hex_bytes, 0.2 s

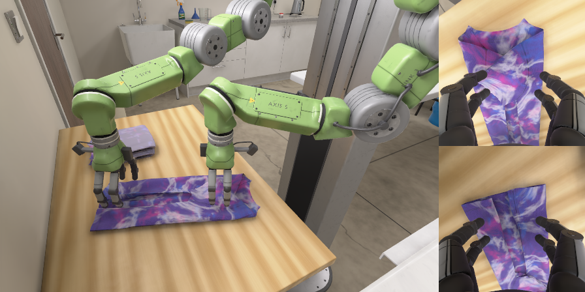R -261 462 468, 0 100 0, 8 0 100, 88, tips 18 -55 147, 18 49 146, -18 51 147, -18 -50 147. L 7 458 476, 0 100 0, -2 0 -100, 90, tips 19 55 147, 18 -50 147, -18 -48 147, -18 51 147. Base. Camera 518, 1 57 82, 100 -1 0

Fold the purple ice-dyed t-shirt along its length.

81E8208057FC7FD8FA6F28008458008007B18028007B180180085080277784E7F87F87E88C169F8007BE8008008547FF8008597FF8007A67FF800800800
